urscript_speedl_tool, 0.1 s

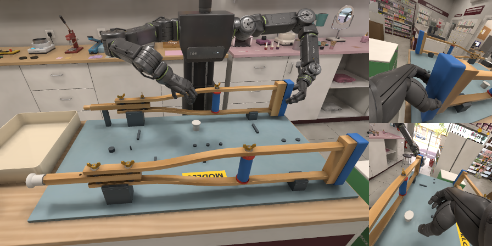R -7 348 699, 7 93 37, 98 0 -19, 50, tips 13 8 104, 18 71 105, 3 71 105, -10 71 102, -22 69 93. L 465 437 855, -84 53 -8, -12 -4 99, 39, tips 12 -12 105, 20 -63 106, 6 -63 106, -8 -36 47, -18 -35 43. Base. Camera 551, -1 55 83, 100 1 0

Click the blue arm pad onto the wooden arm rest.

speedl(in_tool([0.000, 0.000, 0.000, 0.00, 0.00, 0.00]), a=5) # right
rq_move(96) # right
set_thumb([0.000, 0.000, 0.000]) # right
set_index([0.000, 0.000, 0.000]) # right
set_middle([0.000, 0.000, 0.000]) # right
set_ring([0.000, 0.000, 0.000]) # right
set_little([0.000, 0.000, 0.000]) # right
speedl(in_tool([0.003, 0.004, 0.003, 0.00, 0.00, 0.00]), a=5) # left
rq_move(179) # left
set_thumb([-0.002, 0.024, 0.025]) # left
set_index([0.003, -0.020, 0.012]) # left
set_middle([0.008, -0.015, 0.012]) # left
set_ring([0.000, 0.000, 0.000]) # left
set_little([0.000, 0.000, 0.000]) # left
set_base([0.000, 0.000, 0.00])
